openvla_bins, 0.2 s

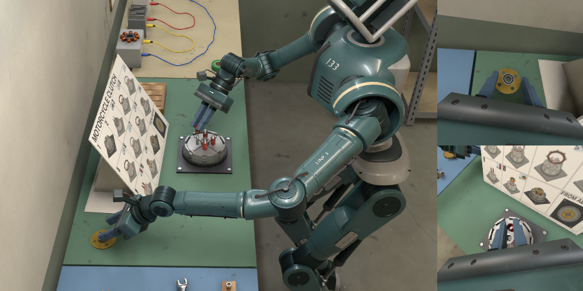R -62 -61 1833, -50 86 7, -71 -46 54, 14. L -291 218 1598, -76 39 52, 21 -61 76, 48. Base. Camera 1236, 3 -77 -63

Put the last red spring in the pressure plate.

128 131 130 128 127 127 22 128 128 128 128 128 128 112 128 128 128
